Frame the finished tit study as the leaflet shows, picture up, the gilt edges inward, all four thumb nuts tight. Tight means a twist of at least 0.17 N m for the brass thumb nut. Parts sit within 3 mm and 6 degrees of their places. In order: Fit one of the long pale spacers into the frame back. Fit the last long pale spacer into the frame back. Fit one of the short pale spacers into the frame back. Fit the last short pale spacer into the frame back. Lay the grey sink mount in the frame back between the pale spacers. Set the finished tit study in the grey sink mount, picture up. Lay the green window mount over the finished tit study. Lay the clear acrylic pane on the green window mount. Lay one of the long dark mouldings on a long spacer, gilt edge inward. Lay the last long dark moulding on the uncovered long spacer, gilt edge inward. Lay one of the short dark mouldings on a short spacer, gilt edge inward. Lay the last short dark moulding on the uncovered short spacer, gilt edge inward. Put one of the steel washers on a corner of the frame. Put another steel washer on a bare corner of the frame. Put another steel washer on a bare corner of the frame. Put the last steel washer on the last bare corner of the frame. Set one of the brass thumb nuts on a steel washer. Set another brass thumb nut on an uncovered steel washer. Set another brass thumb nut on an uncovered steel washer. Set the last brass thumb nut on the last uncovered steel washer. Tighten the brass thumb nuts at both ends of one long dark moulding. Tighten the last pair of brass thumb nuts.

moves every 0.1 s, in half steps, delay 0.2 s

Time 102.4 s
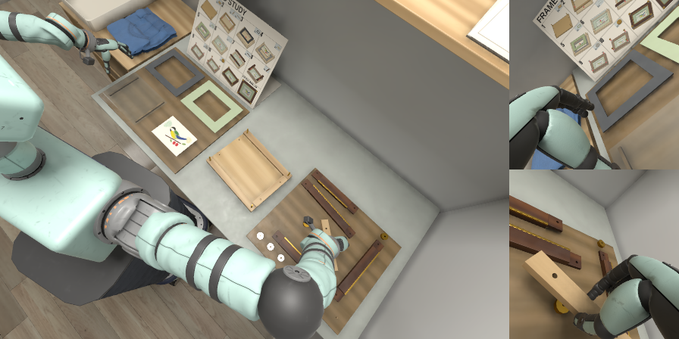C569 R572697265501600499597499523010t513524604i513555605m505538553e520592232 L393678411500600500437500422081t513510603i518411604m503411605e306621378

R425496578503444500500
R425496578503444500500
R425496578501444501500
R427496580501444501500
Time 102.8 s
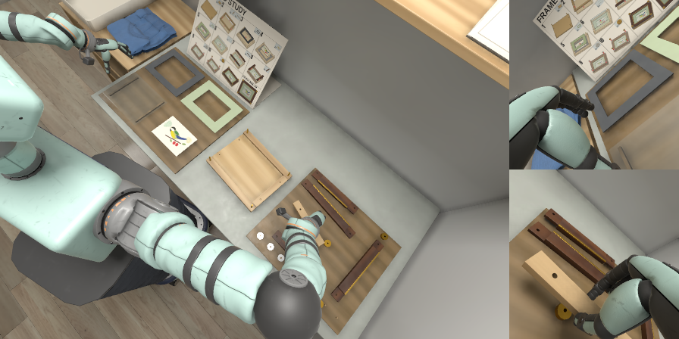C569 R558697280501600500583499556010t513524604i513555605m505538553e519592231 L393678411500600500437500422081t513510603i518411604m503411605e306621378

R427496580501446501500
R425494578501446501500
R427494577501444501500
R427496580503444500500
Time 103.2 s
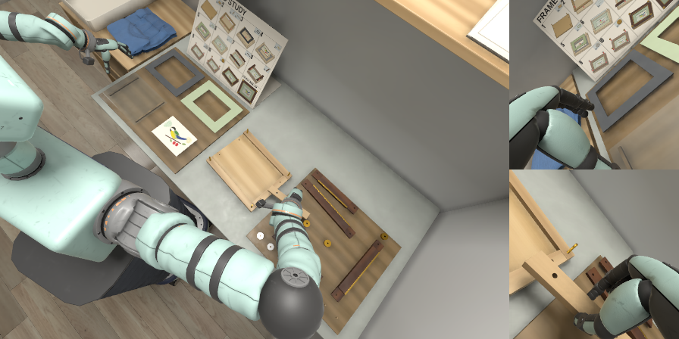C569 R542697297501600500553500585010t513524604i513555605m505538553e522595233 L393678411500600500437500422081t513510603i518411604m503411605e306621378

R429496580503446500500
R429494577503446500500e527606485
R427494577501444501500e528612507
R424494579501444501500e529608534 Le500502500
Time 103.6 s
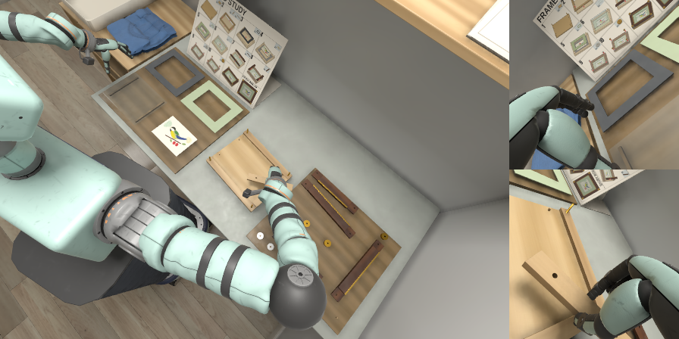C569 R527696314501600500516500599010t513524604i513555605m505538553e528612232 L393678411500600500437500422081t513510603i518411604m503411605e306621378

R424496579503444503500
R425494578501444501500
R424494577501444501500
R427496574501446501500
